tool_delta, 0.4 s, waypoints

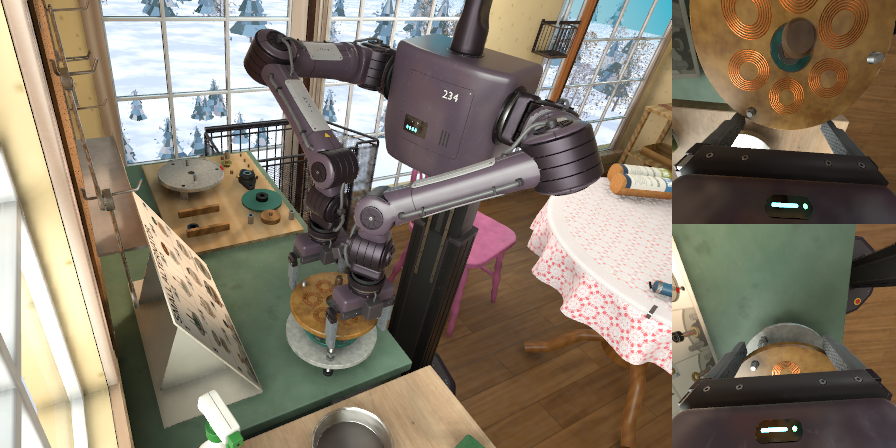R 35 710 801, -1 100 3, 88 -1 47, 110. L 119 709 643, 1 100 -3, 88 0 47, 110. Base. Camera 836, 6 57 82, 99 -11 0

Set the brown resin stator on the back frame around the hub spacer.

R487500536501496499499 L512500538500503501500 B500500500
